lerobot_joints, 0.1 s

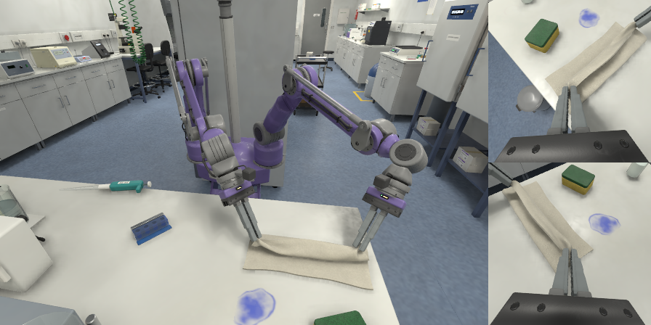R joints -28 25 102 12 47 153, 563 191 54, 41 46 -79, 74 -67 0, 4. L joints 38 32 99 44 77 96, 555 447 54, 48 -39 -79, -63 -77 0, 4. Torso joints 264. Camera 995 244 528, -85 -15 -51, -17 99 -2
{"right_j1.pos": -27.7, "right_j2.pos": 25.3, "right_j3.pos": 101.7, "right_j4.pos": 12.5, "right_j5.pos": 47.2, "right_j6.pos": 152.7, "right_grip.pos": 5, "left_j1.pos": 37.7, "left_j2.pos": 31.9, "left_j3.pos": 98.9, "left_j4.pos": 43.7, "left_j5.pos": 76.8, "left_j6.pos": 95.8, "left_grip.pos": 5, "t1.pos": 263.7}

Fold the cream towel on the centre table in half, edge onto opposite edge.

{"right_j1.pos": -27.6, "right_j2.pos": 25.7, "right_j3.pos": 101.8, "right_j4.pos": 12.4, "right_j5.pos": 47.1, "right_j6.pos": 152.8, "right_grip.pos": 0, "left_j1.pos": 37.6, "left_j2.pos": 32.2, "left_j3.pos": 99.1, "left_j4.pos": 43.7, "left_j5.pos": 76.6, "left_j6.pos": 95.8, "left_grip.pos": 0, "t1.pos": 263.8}
